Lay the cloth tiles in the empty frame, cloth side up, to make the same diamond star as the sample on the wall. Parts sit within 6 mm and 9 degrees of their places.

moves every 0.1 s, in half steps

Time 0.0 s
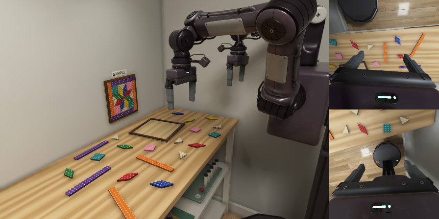C520 R580557484500600500569500573110e657484511 L512561425500600500431500428110e564495369

R503500500 L503498500
B499502497
B497507490
B494514479
B491522468
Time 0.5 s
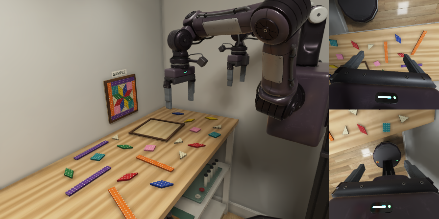C520 R580557483500600500572500570110e658484508 L511561427500600500428500431110e561495369

B489529459
B487535450
R500498497 B485540442
B484544435
B483548430
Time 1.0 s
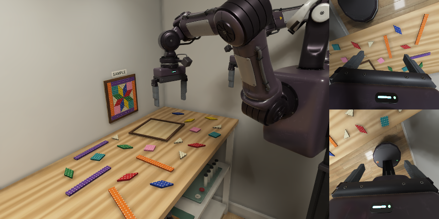C520 R582557474500600500585500553110e663484484 L502561434500600500415500448110e540495367

B482551426
B481554423
B481554422
B481554422
B482553423
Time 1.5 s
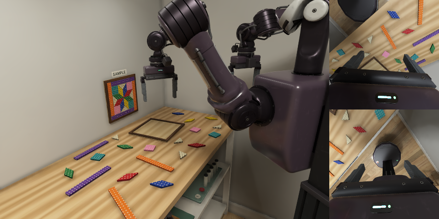C520 R580557461500600500597500526110e661484448 L492561447500600500403500475110e509495372

B482551426
B483548430
B484545436
B486540443
B487534451
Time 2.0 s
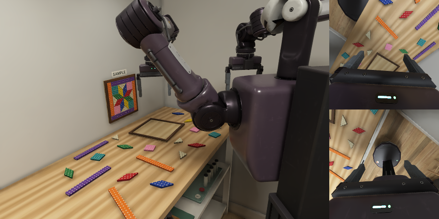C520 R576557452500600500600500501110e651484418 L487561460500600500400500499110e485495384

B489527459
B492521469
B495514479
B497507490
hold
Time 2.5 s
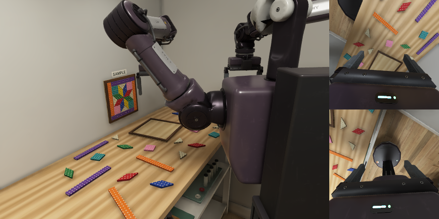C520 R574557450500600500600500492110e645484407 L486561465500600500400500508110e476495390

hold
hold
hold
hold
hold
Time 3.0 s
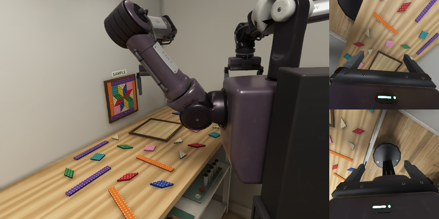C520 R574557450500600500600500493110e644484407 L486561465500600500400500508110e476495390

R503496497
R503490497e499492501 Le496496504
R503484497e500484503 L503500497e490492504
R503480497e498478504 Le486488505
R503476497e497476503 Le484488506
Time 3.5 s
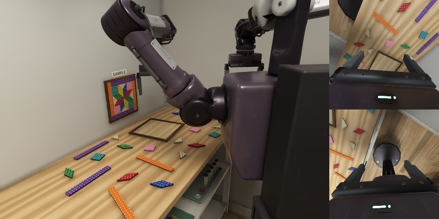C520 R574553450500600500600500493110e644481407 L486562465500600500400500508110e474494390

R501472499e499472501 Le484486506
R501468499e499468501 Le481482506
R503464497e497464503 Le480480507
R502462496e497462503 Le481478509
R502460496e499460501 Le481478509
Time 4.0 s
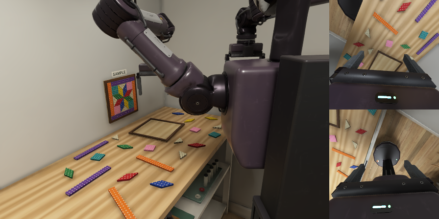C520 R574544450500600500600500493110e644472407 L486562465500600500400500508110e469489391

R503458497e497458500 Le480478510
R503456497e497458500 Le482476510
R501456499e497458503 Le484476512
R501458499e497458503 Le484476512
R503460497e497458503 Le485476511
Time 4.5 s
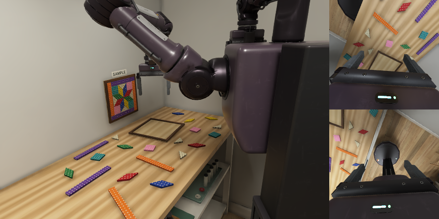C520 R574532450500600500600500493110e644460407 L486562465500600500400500508110e464482393

R503462497e498460504 Le487476512
R502464496e498464504 Le489476512
R502468496e497468503 Le491480511
R503472497e497472503 Le492482509
R503476497e497476503 L503496497e494486508
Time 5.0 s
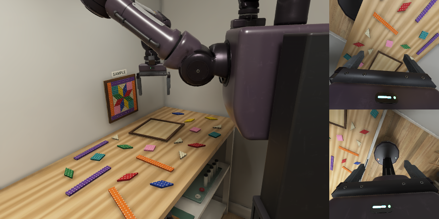C520 R574523450500600500600500493110e644451407 L486562465500600500400500508110e461476396

R503480497e497482500 Le495488507
R503486497e497488500
R503492497e496494501
hold
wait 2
L500498497
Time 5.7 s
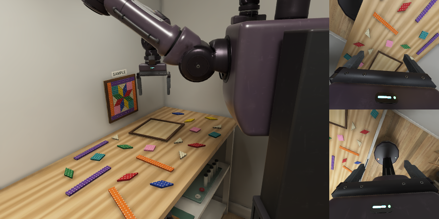C520 R574521450500600500600500493110e644448407 L486562465500600500400500508110e460474397

L499500496500504500500
L495504494500508500500
L492508494500512500500
L488512492500518500500
L485514489499522501500e503494497
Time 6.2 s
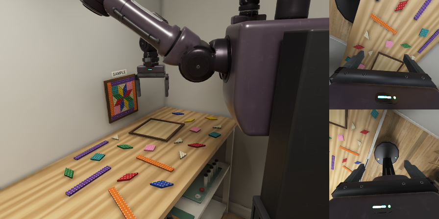C520 R574521450500600500600500493110e644448407 L484564464500600500402500517110e460475396

L481518488499524501500e506490497
L478522485499528501500e503494495
L474526483500534500500e502498490
L473528481500536500500e502498490
L469530477500538500500
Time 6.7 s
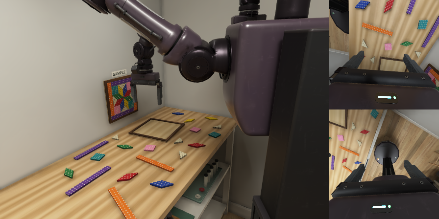C520 R574521450500600500600500493110e645448407 L477571461500600498411501545110e461474393

L468532473500542500500
L468532470500546500500
L467534466499546499500
L465536461499548499500
L463538458500550500500
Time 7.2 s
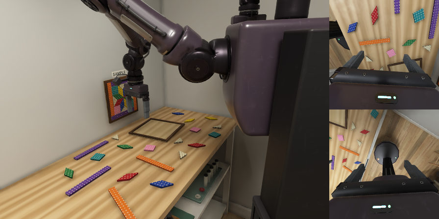C520 R574521450500600500600500493110e645448407 L467581452500600497438502578110e461473389

L464538454501552499500e502500482
L467538451501552499500e500504482
L469538447501552499500e501504480
L471538443501552499500e501504480
L472536442501552499500e503504479
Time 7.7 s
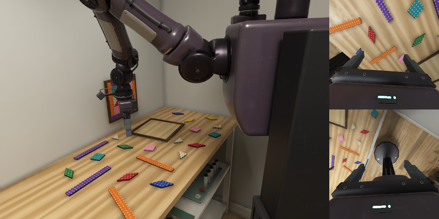C520 R574521450500600500600500493110e645448407 L458592439501600498482502598110e462474382

L476536441501550499500e503504479
L479536438503550500500e503504479
L482532438501548501500e503502479
L487530437501546501500e503504479
L492530437501546499500e503506479
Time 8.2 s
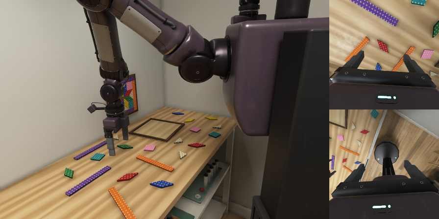C520 R574521450500600500600500493110e645448407 L452602423501600499528501596110e463474376

L493528439501544499500e504506480
L495526440501540501500e504506480
L500524443501538501500e504504480
L503522446501536501500e502504482
L506520449500534500500e502504482
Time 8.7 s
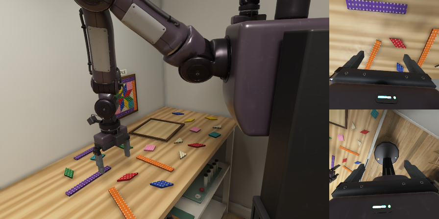C520 R574521450500600500600500493110e645448407 L451610407501600500562500579110e464475370

L505518452500530500500e502506485
L505514458501526501500e504504486
L508512464501522501500e503504489
L509510468500520500500e502504490
L506508473500516500500e500504492
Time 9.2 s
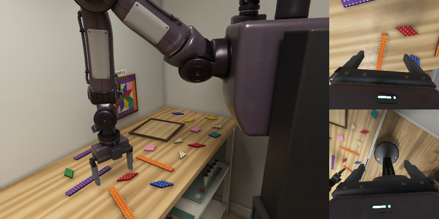C520 R574521450500600500600500493110e645448407 L452614396500600500579499562110e465476367

L504506478500512500500e500504494
L505504485500510500500e500502497
L505502490e500502497
L503500495
hold
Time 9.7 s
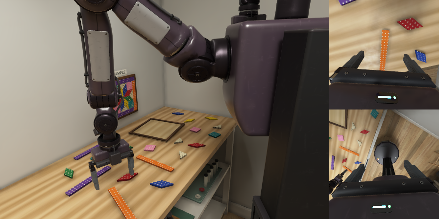C520 R574521450500600500600500493110e644448407 L453616393500600500583499556110e466477365

hold
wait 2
L504498496
L504496496
hold
hold
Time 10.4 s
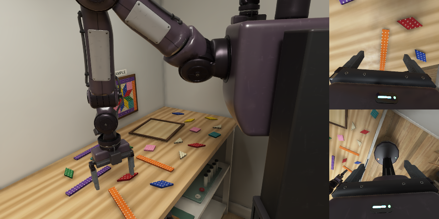C520 R574521450500600500600500493110e644448407 L453615393500600500583500556110e466476365

L501510499499502501460
L500524497500502503460
L500538497501500501460
L501548499500500500500
L501548499
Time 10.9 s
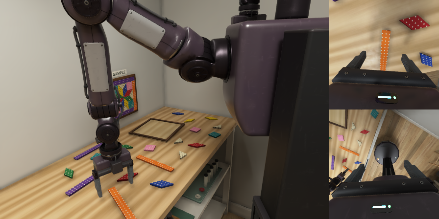C520 R574521450500600500600500493110e644448407 L453625393500600500583500555092e460482368

L501540499500500500460
R503498497 L503526497501500501460
L503516497501500501465
hold
hold
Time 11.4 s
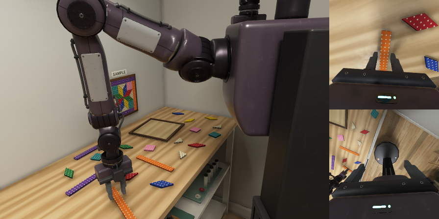C520 R574521450500600500600500493110e645448407 L453630393499600500583500555035e456488371

hold
L501508499
L503516500e491518502
L503516500
L503512497500500500465
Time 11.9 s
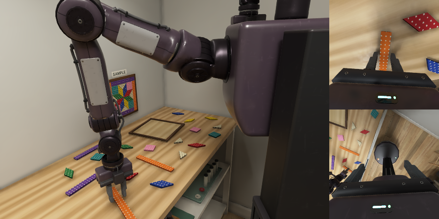C520 R574521450500600500600500493110e644448407 L454634393499600500583500555035e455491372

hold
L501500499
hold
hold
hold
L501496499
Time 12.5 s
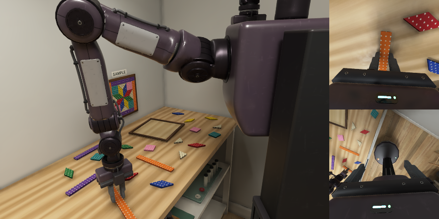C520 R574521450500600500600500493110e644448407 L454634393499600500583500555024e454492372

L501484501
L504472510500498500500
L507470534500496500500
L507474561500492500500
L509480588500490500500e487522512
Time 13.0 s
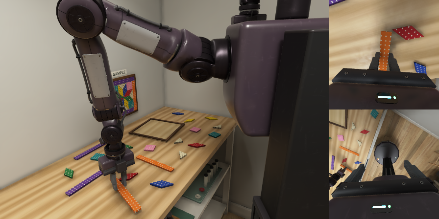C520 R575521449500600500600500493110e644448407 L454628403499600500581501559024e456489371

L511486608500488500500e476540524
L511494617500486500500e469552541
L511498617500486500500e469558552
L512498615500488500500e471562558
L513498617500488500500e475564562
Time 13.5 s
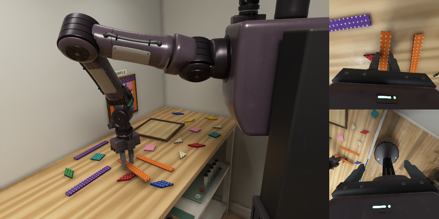C520 R574521450500600500600500493110e644448407 L457627435500600499573500568024e448502382

L513498617501486501500
L512498615501486501500
L511498617500488500500
L512498618500488500500
L513498617501486501500
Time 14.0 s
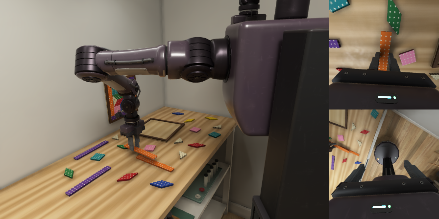C520 R574521450500600500600500493110e645448407 L460627468500600500564500577024e446520403

L512498615501486501500
L512498615501488501500
L512498615501488501500e541546600
L512500615501486501500e552536603
L511500614501486501500
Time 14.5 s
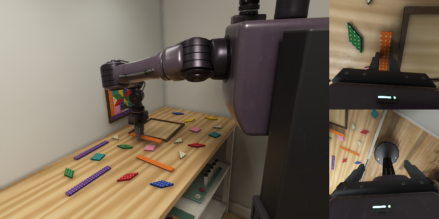C520 R574521450500600500600500493110e645448407 L463627501500600500553500585024e455534429

L509506600499488501500
L507510583501492501500
L505508557501494501500
L502504533501496501500
L501500513
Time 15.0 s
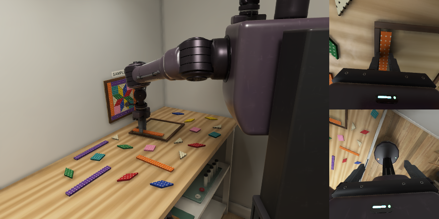C520 R574521450500600500600500493110e645448407 L464629519500600499548501588024e472538449

hold
hold
hold
hold
hold
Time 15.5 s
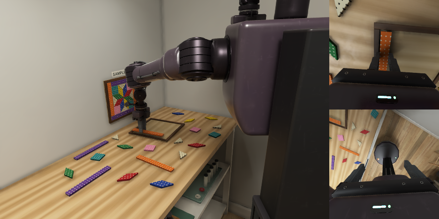C520 R574521450500600500600500493110e645448407 L464629519500600499548501588024e472538449

L502500496
L500504494500498500500
L500506494
L502506496
L499504496
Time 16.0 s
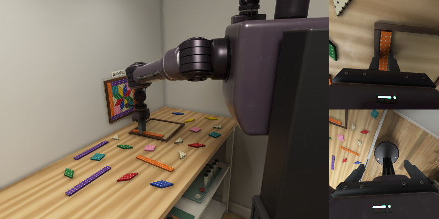C520 R574521450500600500600500493110e645448407 L464631518500600499547501588024e473539449

L496502496500500500510
L496498496500500500505
hold
hold
hold
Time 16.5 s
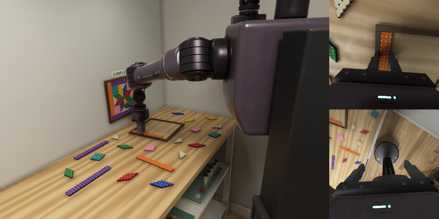C520 R574521450500600500600500493110e645448407 L463632518500600499547501588029e473539450

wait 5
L503496495
hold
hold
hold
L487488482501514499500
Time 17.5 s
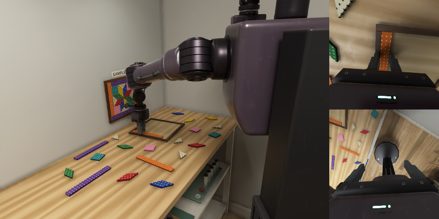C520 R574521450500600500600500493110e645448407 L463631518500600499547501588029e473539449

L467478466501530499485
L438476446500546500500
L420480429500560500500
L412486423500566500500
L414492424500568500500
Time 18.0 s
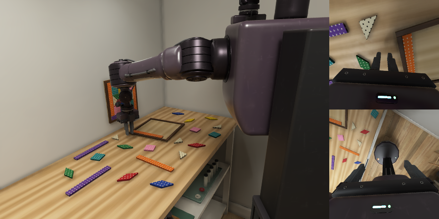C520 R574521449500600500600500493110e645448407 L445627503500600500581500558014e459533435

L413494427500568500500
L413496427500568500500
L414498424500568500500
L412498426500570500500
L412502426500570500500
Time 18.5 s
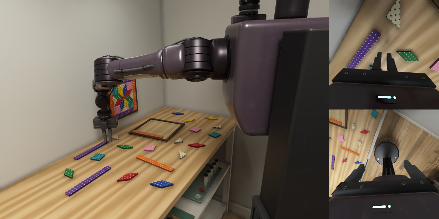C520 R574521450500600500600500493110e645448407 L421627484500600500600500497014e451529422

L416508427500568500500
L426512435500560500500
L438510446500550500500
L457506461500536500500
L475504475500522500500
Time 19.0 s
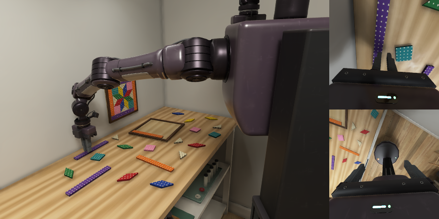C520 R574521450500600500600500493110e645448407 L401630468500600500586500449014e451530420

L491502487501510501500
hold
hold
hold
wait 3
L504498499
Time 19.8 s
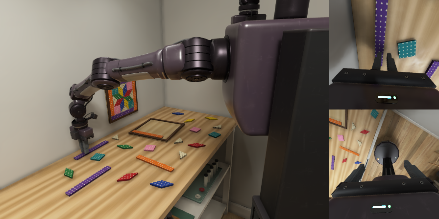C520 R574521450500600500600500493110e645448407 L400630467500600500584500445014e450530420

hold
hold
hold
L503498506503500506500
L503498519508500512500
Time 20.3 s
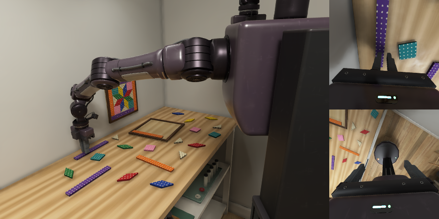C520 R574521450500600500600500493110e645448407 L400631468497600502583504445014e450530419

L503496530513500521500
L502496536517500525500
L503496540518500527500
L503496540518500527500
L504496534517500522500
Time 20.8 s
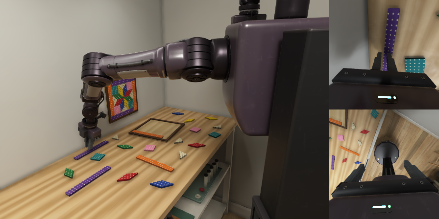C520 R574521450500600500600500493110e645448407 L400630479474595517579531448014e447525410

L501496526512500516500
L501502513508500509500
L503508503
L502508496
L503506497499502499500
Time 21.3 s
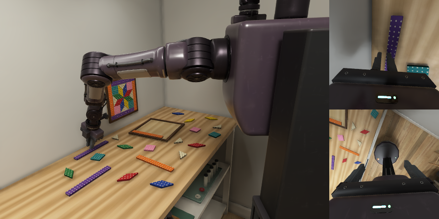C520 R574521450500600500600500493110e645448407 L400631482469593522578538450014e447525409

L507508493488502487500
L512510489479500473500
L516514485476500465500e527532578
L518512484476500465500e541532597
L515512487480500472500e554542602
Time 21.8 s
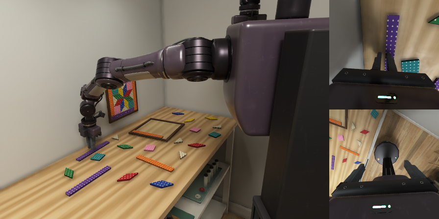C520 R575521450500600500600500493110e644448407 L403633479494600504583507445014e452531424

L512512489484500479500e569554602
L510500493e554542570
L507490502497502497521e520510522
L495488470500500500500e473480467
L484484434
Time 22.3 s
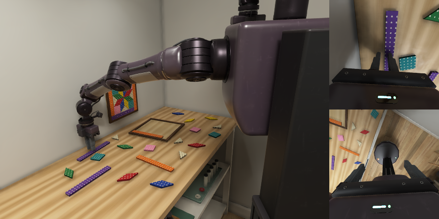C520 R574521450500600500600500493110e645448407 L402632475501600499583498445027e458535434

L477480421503500503500
L487484450504500502500
L501494483
hold
hold
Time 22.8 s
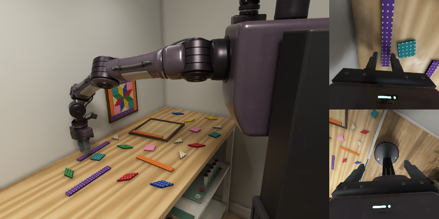C520 R574521450500600500600500493110e645448407 L400630467500600500583500445035e451529420

hold
hold
hold
hold
hold
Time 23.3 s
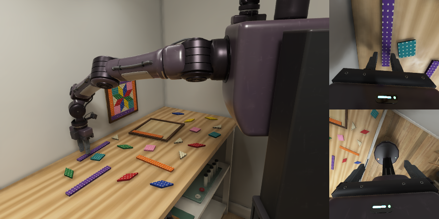C520 R574521449500600500600500493110e645448407 L400630467500600500584500445035e450529420

L507502496499496501500
L509506492499492501500
L508510491500490500500
L506510492501492499500
L506510495
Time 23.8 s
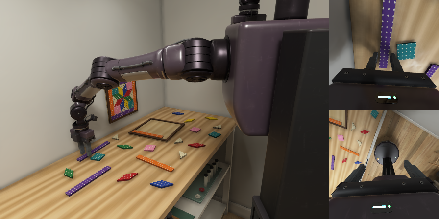C520 R574521450500600500600500493110e645448407 L401633465500600500587500450035e450529419

L504506496501500501465
L503502497
hold
hold
hold
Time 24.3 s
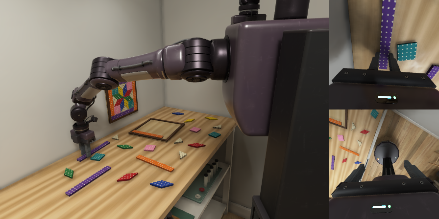C520 R574521450500600500600500493110e645448407 L401634465500600500587500450024e450530419

hold
L504496499
L507484499
L513470502
L533466510500498500500
L558472520
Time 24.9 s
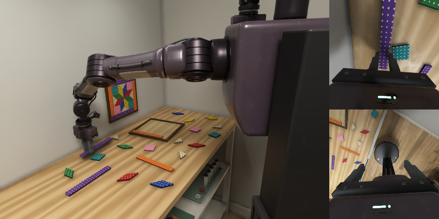C520 R574521450500600500600500493110e645448407 L406629468499600500587501451024e449527415

L582480531
L598486541
L605490546
L605496543
L607498541499498499500
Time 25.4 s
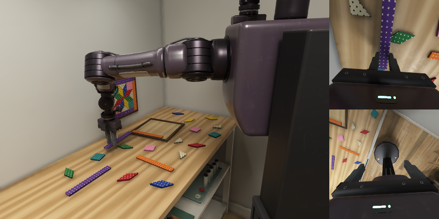C520 R574521450500600500600500493110e645448407 L433627479499600500587500451024e448525413

L605498543
L605498543
L605498543
L605498543
L605498543e525508555
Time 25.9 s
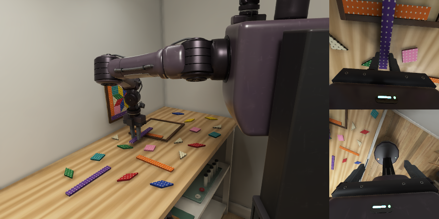C520 R574521450500600500600500493110e645448407 L461627492500600499588500452024e452528423

L605496543501498499500e528508555
L604496544
L605500543
L602504543
L591506536
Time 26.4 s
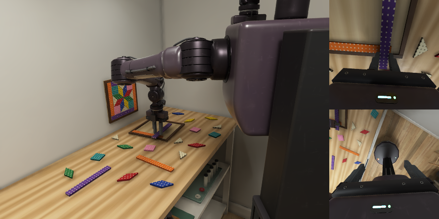C520 R574521450500600500600500493110e645448407 L489627504500600500588500453024e461532439

L578508530
L554508521
L532506512
L515502502
hold
